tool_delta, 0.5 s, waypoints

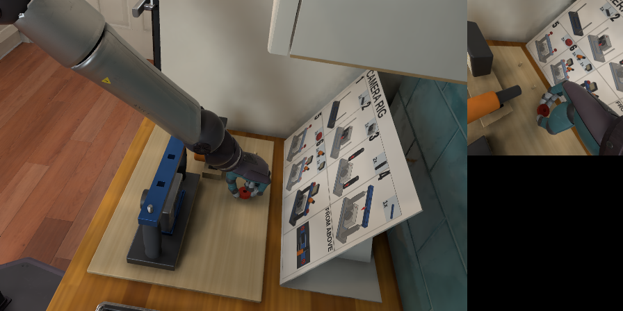R 88 617 556, 0 100 0, 93 0 38, 21, tips 15 30 124, 24 65 125, 6 66 124, -10 41 57, -22 41 52. Camera 643, 7 68 73, 99 -10 0

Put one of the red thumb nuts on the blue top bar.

R483457425500500512485t501517495i499492498m500491497r499502499l500502498
